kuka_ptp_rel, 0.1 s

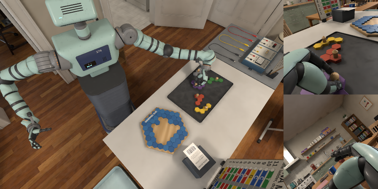R joints -37 67 1 109 32 56 80, 336 -421 147, 58 80 13, 77 -59 22, 81, tips 13 -10 103, 18 89 104, 3 90 105. L joints 24 50 36 48 115 -116 1, 426 561 36, -9 -58 -81, -99 14 0, 3, tips 13 -28 104, 13 -50 105, 5 -37 59. Torso joints 246. Base. Camera 795 -47 930, -47 22 -85, 48 87 -4

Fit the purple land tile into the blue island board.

L: PTP_REL {A1 -0.33, A2 0.38, A3 -0.11, A4 1.27, A5 0.94, A6 -0.53, A7 1.52}
L: GRIP(0.0)
L: SET_middle({middle_x 0.0, middle_y -0.1, middle_z -1.4})
